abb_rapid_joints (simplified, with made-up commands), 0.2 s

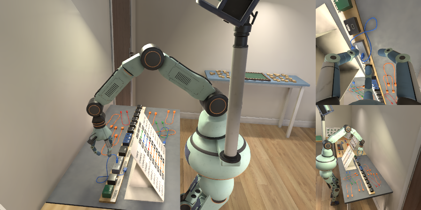R joints -11 45 89 0 49 57, 507 107 131, -14 -1 -99, 69 -72 -9, 53, tips 0 -34 147, 30 17 147, -30 17 147. Torso joints 313. Base. Camera 191 1072 843, 6 -91 -41, -100 -8 4
MoveAbsJ [-11.2,44.8,89.4,0.1,49.3,57.1], v10, fine, tool0;
g_MoveTo 52.6;
Set_thumb [0.0,-34.2,146.9];
Set_index [29.7,17.4,146.5];
Set_middle [-29.7,17.2,147.1];
Set_torso [312.6];
Set_base [0.0,0.0,0.0];

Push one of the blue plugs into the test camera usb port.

MoveAbsJ [-10.4,43.6,91.7,0.2,47.9,55.8], v80, fine, tool0;
Set_thumb [0.0,-34.2,146.8];
Set_index [29.9,17.4,146.5];
Set_middle [-29.8,17.2,147.0];
Set_base [0.0,0.1,0.0];
